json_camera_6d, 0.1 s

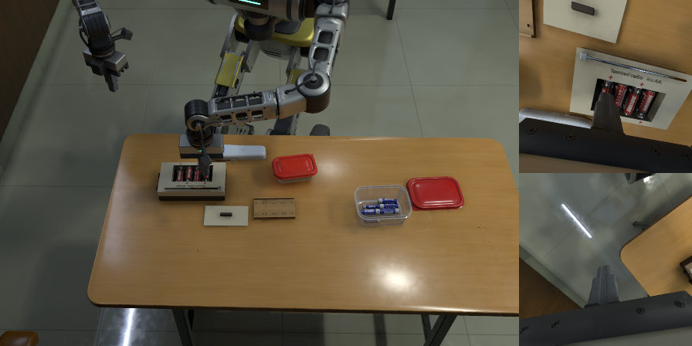R -415 -246 1606, 1 63 77, 89 35 -30, 0. L -148 -8 1535, 2 64 77, -100 1 2, 0. Base. Camera 1755, -1 -64 -77
{"right": {"position": [-0.415, -0.246, 1.606], "rotation": [0.460, -0.691, 0.558, 0.888, 0.349, -0.300], "gripper": 0.000}, "left": {"position": [-0.148, -0.008, 1.535], "rotation": [-0.005, 0.772, -0.635, -1.000, 0.006, 0.015], "gripper": 0.000}, "base": [0.000, 0.000, 0.000]}

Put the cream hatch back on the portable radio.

{"right": {"position": [-0.415, -0.246, 1.606], "rotation": [0.460, -0.691, 0.558, 0.888, 0.349, -0.300], "gripper": 0.000}, "left": {"position": [-0.146, -0.011, 1.524], "rotation": [0.056, 0.771, -0.635, -0.998, 0.053, -0.024], "gripper": 0.030}, "base": [0.000, 0.000, 0.000]}
